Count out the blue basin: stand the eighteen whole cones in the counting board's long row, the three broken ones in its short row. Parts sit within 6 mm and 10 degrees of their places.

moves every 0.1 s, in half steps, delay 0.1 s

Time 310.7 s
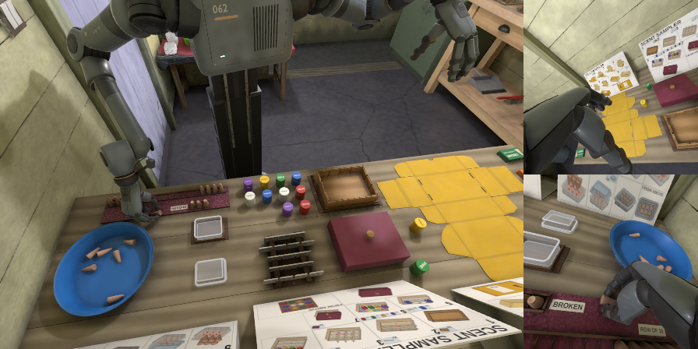C551 R413678346529594518484524404003t517533624i525561625m506544575r487540566e372586435 L613582400500600500449500586096t517513622i529394623m506393625r482393621e594583494

Rt501503499i500497499m500500499r500500499
R500498500m500500497r500500497
R500492500501500502500t501505499i500495499
R500478500m500500497
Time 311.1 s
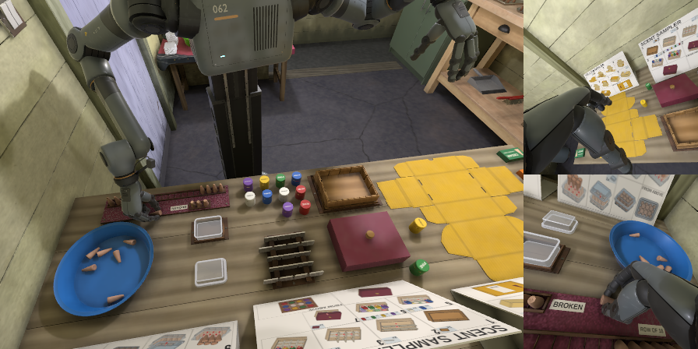C551 R413678346529594518484524404002t517534624i525560625m506544573r487540565e372586435 L613582400500600500449500586096t517513622i529394623m506393625r482393621e594583494

R499464503500498504500m500500498r500501498
R502450510493494522500
R505446518488490543500
R505462524485488561500
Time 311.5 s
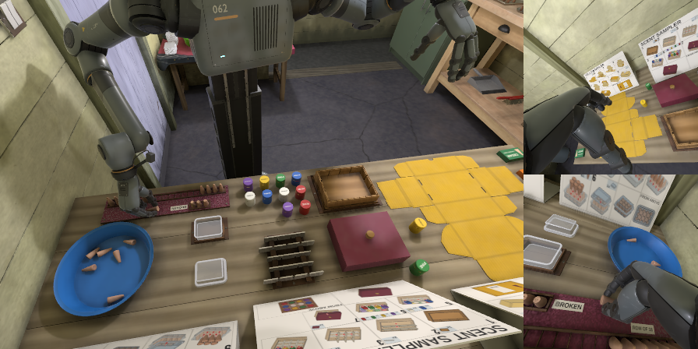C551 R413670347521596517485521403001t516534624i525560625m506544570r487541562e371583438 L613582400501600500449500586096t517513622i529394623m506393625r482393621e594583494

R505482526480486572500
R508494527478486577500e527546505
R507502529478488577500e525546493
R507506529477488575500e529550487
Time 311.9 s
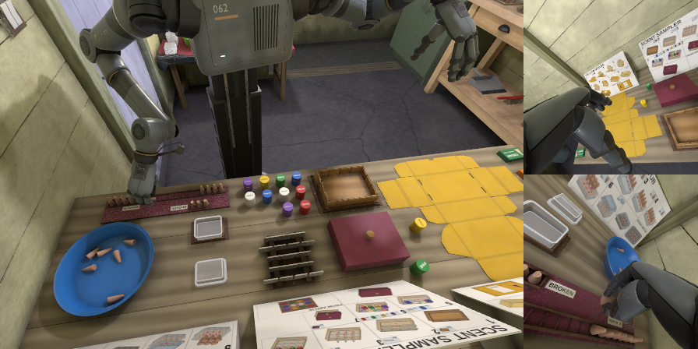C551 R413665353470595504489501401001t516534624i525560625m506544570r487541562e377590442 L613582400500600500449500586096t517513622i529394623m506393625r482393621e594583494

R508508531477488575500e533554485
R508514531475490576500e538556481
R506522532476490573500
R504534528478492566500
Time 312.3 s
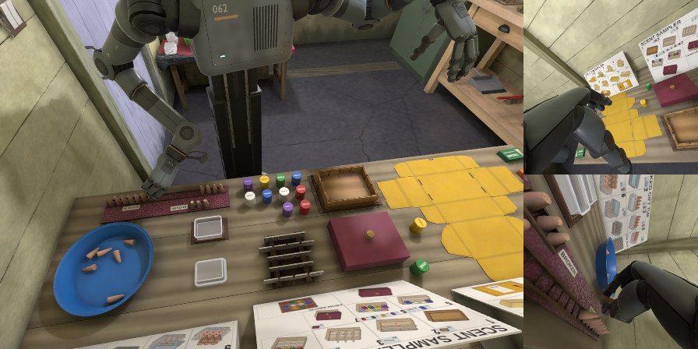C551 R412665359424563485503480402001t516534624i525560625m506544570r487541562e384601439 L613582400500600500449500586096t517513622i529394623m506393625r482393621e594583494

R502544523481494556500
R502542512487496535500
R501534504
R501518502501500502500
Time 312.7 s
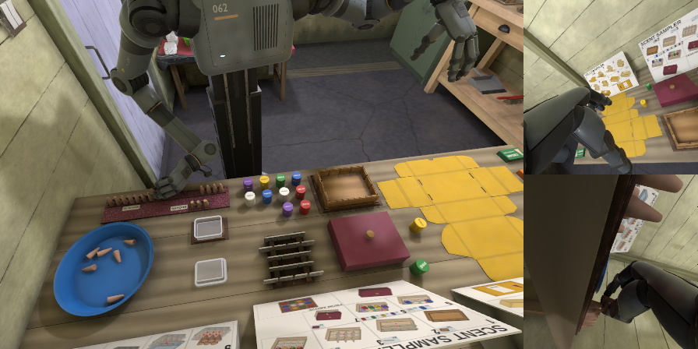C551 R412672363407524474519471406001t516534624i525560625m506544570r487541562e393611434 L613582400500600500449500586096t517513622i529394623m506393625r482393621e594583494

hold
R498502501500500500500
hold
hold
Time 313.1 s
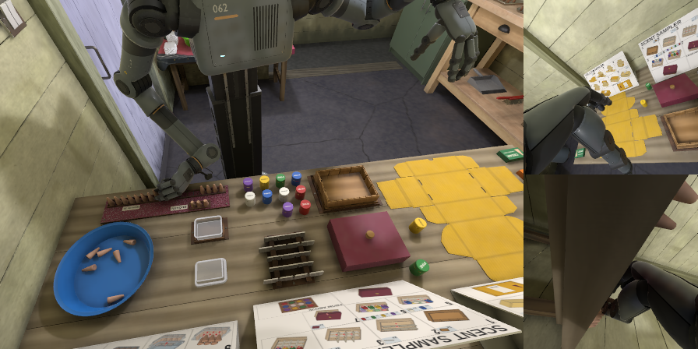C551 R412675363406523473519471406001t516534624i525560625m506544570r487541562e395612434 L613582400500600500449500586096t517513622i529394623m506393625r482393621e594583494

hold
R500504500499500498500
R502508499
R502512499497500499500
R500514500
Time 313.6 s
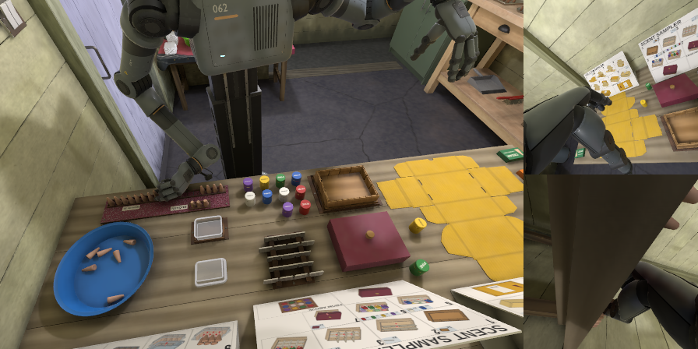C551 R413676363407524473519470406001t516534624i525560625m506544570r487541562e395613434 L613582400500600500449500586096t517513622i529394623m506393625r482393621e594583494

R500510500
hold
hold
Rt502503499i500497499
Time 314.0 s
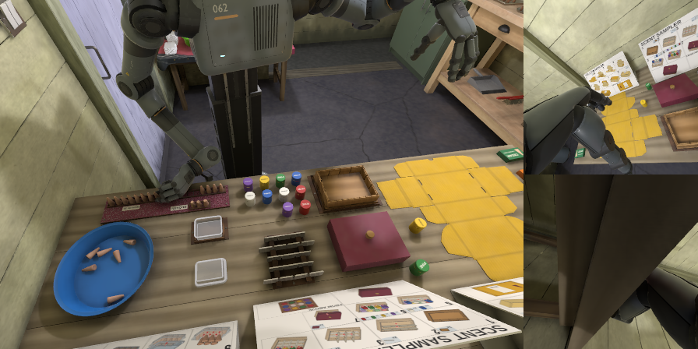C551 R413677363407524473519469407001t515534624i525560625m506544570r487541562e396614433 L613582400500600500449500586096t517513622i529394623m506393625r482393621e594583494

Rt501501500i500499500
Rt500499500i500501500
Rt500498500i500501500
Rt500498500i500502500
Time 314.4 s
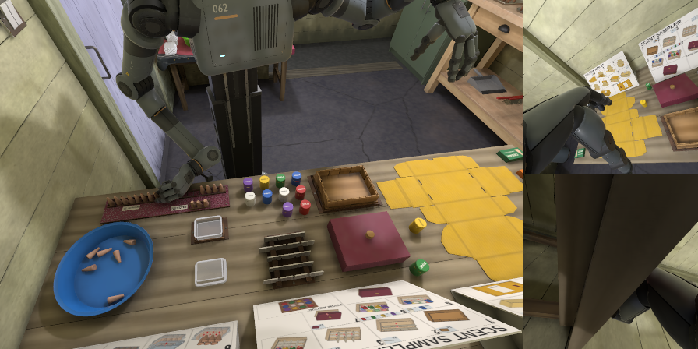C551 R413677363407524473519469407002t515534624i525561625m506544570r487541562e396614433 L613582400500600500449500586096t517513622i529394623m506393625r482393621e594583494

Rt500497500i500502500
Rt501494500i500504500m500500501r500500501
Rt502493500m500500503r500499503
Rt503494500i500501499
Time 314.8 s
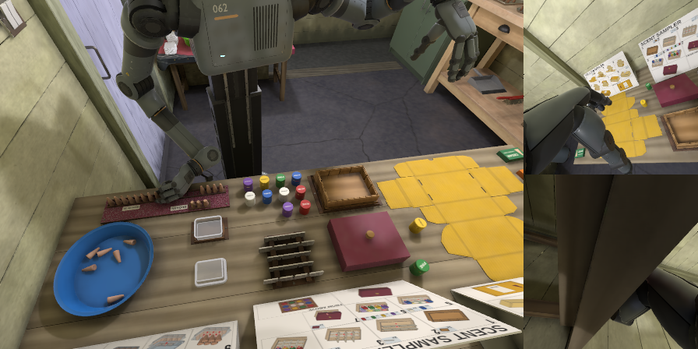C551 R413678363407524473519469407007t514531623i525564625m506544571r487541563e396614433 L613582400500600500449500586096t517513622i529394623m506393625r482393621e594583494

Rt503496500m500500503r500499503
Rt503499500i500499500r500500502
hold
Rm500500501
Rt502501500
hold
R499498498t502502501
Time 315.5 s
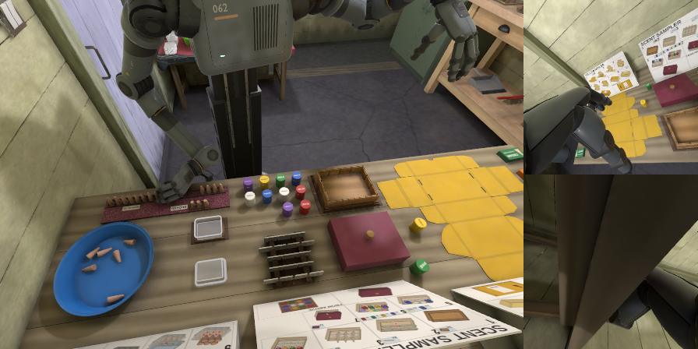C551 R413677363407524473519469407011t517526623i525564625m506543575r487540566e396614433 L613582400500600500449500586096t517513622i529394623m506393625r482393621e594583494

R499484498
R500470500t501503500
R498462501
R497454497501500497500t499501500
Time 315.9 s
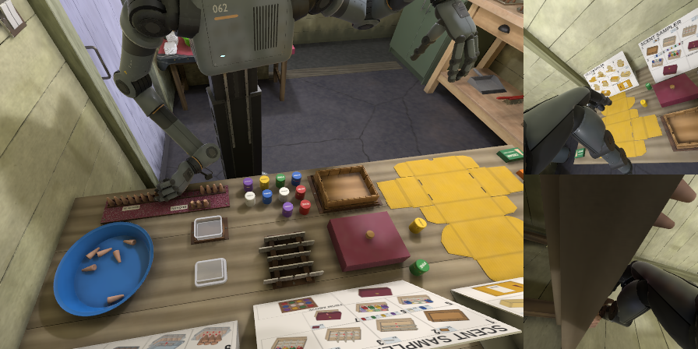C551 R413673363407524473519469407009t518528624i525564625m506544575r487540566e395612434 L613582400500600500449500586096t517513622i529394623m506393625r482393621e594583494

R489438483505500490500
R477426462507500478500t499500500
R455438425513500456500e434440491
R439458395520500439500e429428478
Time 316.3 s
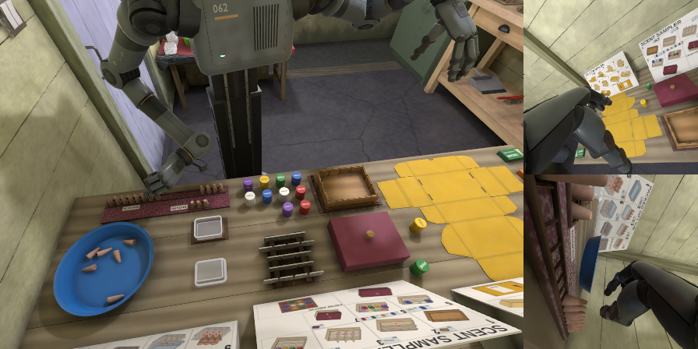C551 R409660357411538475515472405008t517529624i525564625m506544575r487540566e387605436 L613582400500600500449500586096t517513622i529394623m506393625r482393621e594583494

R434474382521500430500e436426473
R432486376521500426500e448430470
R433494380520500428500e458438462
R433498386519500431500e464442450
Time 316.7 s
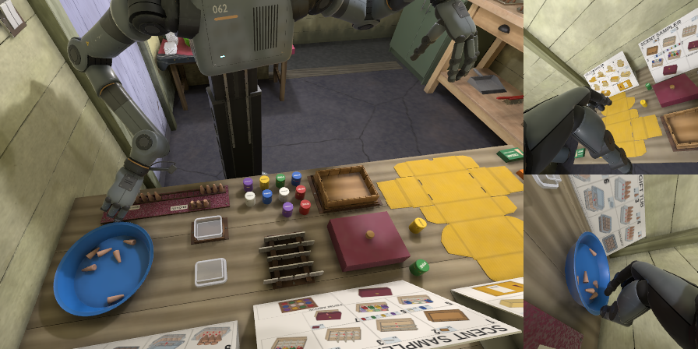C551 R395657331443581486502483401008t517529624i525564625m506544575r487540566e373590430 L613582400500600500449500586096t517513622i529394623m506393625r482393621e594583493

R434512388519500433500
R437530389520500435500e473436401
R446546409514502448500
R459558436508502465500
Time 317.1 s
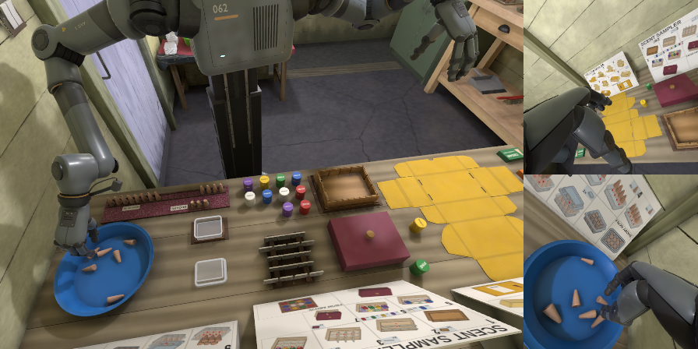C551 R383661308487599499497499400008t517529624i525564625m506544575r487540566e366577414 L613582400500600500449500586096t517513622i529394623m506393625r482393621e594583494

R475556469504502481500
R489542489
R496526501
hold
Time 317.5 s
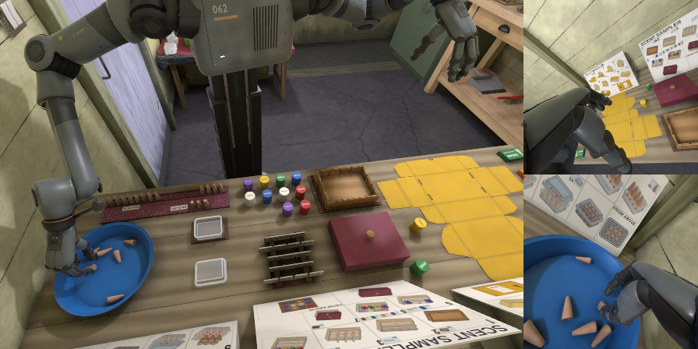C551 R380672302500600502496502400008t517529624i525564625m506544575r487540566e368578403 L613582400500600500449500586096t517513622i529394623m506393625r482393621e594583494

R498502501500500500500
hold
hold
R500500500
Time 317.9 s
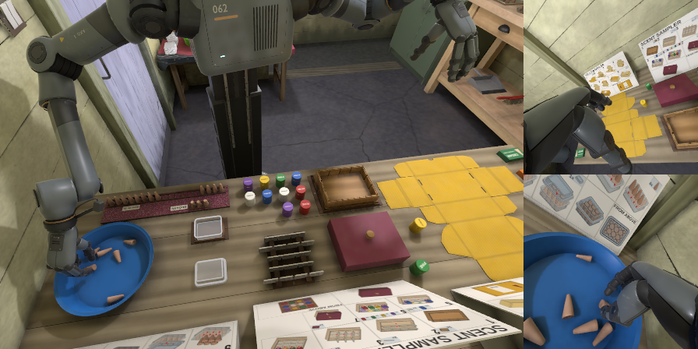C551 R379672302500600502496502400008t517529624i525564625m506544575r487540566e368579403 L613582400500600500449500586096t517513622i529394623m506393625r482393621e594583494

hold
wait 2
R500510500500502500500
R502522499
R502524499
